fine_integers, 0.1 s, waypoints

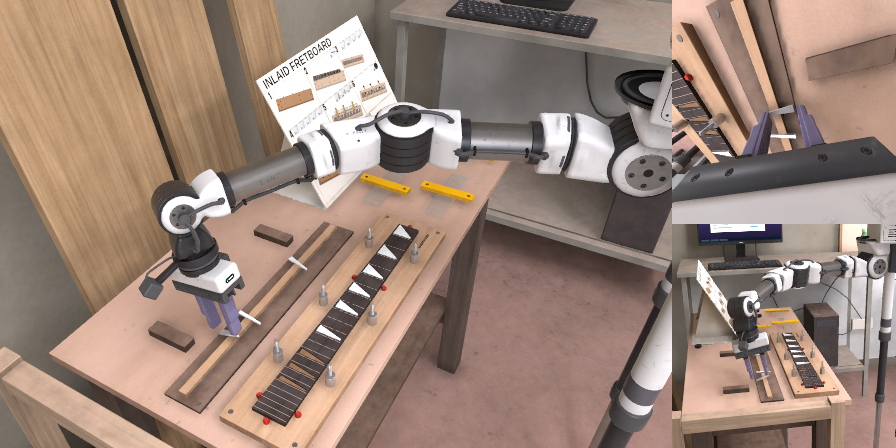R 712 462 34, -21 -2 -98, 98 5 -21, 36. Base. Camera 175 887 753, 46 -64 -62, -82 -57 -2
71194,46200,3409,-20542,-21724,2372,3596,0,0,0

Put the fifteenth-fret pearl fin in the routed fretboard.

70309,46070,2609,-20399,-21875,2365,3595,-19,-37,-4
